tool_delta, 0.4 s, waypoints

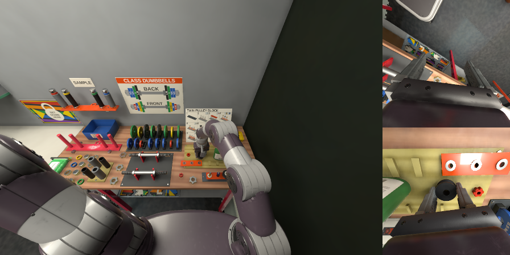R 65 758 500, 0 100 1, -98 0 -18, 47. L -401 638 141, 1 100 0, -91 0 -42, 94. Base. Camera 1541, 0 70 71, 100 0 0

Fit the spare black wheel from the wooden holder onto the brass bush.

R521497465500501466490 L500500500500500500500 B500500500
